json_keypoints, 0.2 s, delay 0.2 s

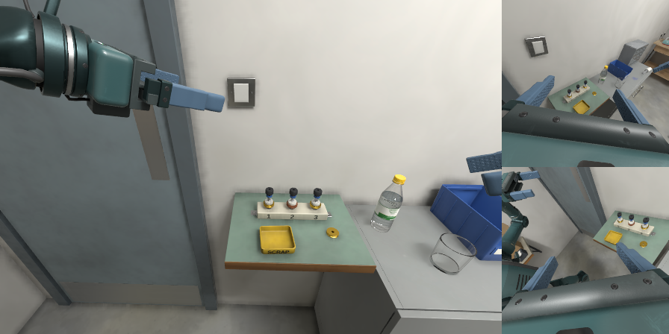R 326 -261 412, 44 73 -51, 74 -62 -25, 110. L 436 91 476, 67 -67 -33, -73 -68 -10, 110. Base. Head 1 31. Camera 120 1 538, 86 1 -51, 1 -100 0
{"right": {"points": [273.2, -348.8, 473.4, 278.4, -220.1, 428.4, 374.4, -301.2, 395.3]}, "left": {"points": [355.6, 170.8, 515.5, 388.3, 46.6, 469.3, 482.9, 134.8, 482.2]}, "base": [0.0, 0.0, 0.000], "head": [0.011, 0.535]}

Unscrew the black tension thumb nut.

{"right": {"points": [272.7, -349.1, 473.7, 277.9, -220.3, 428.7, 374.0, -301.4, 395.6]}, "left": {"points": [355.1, 170.6, 515.9, 387.8, 46.4, 469.7, 482.4, 134.6, 482.6]}, "base": [102.1, 32.6, 0.001]}
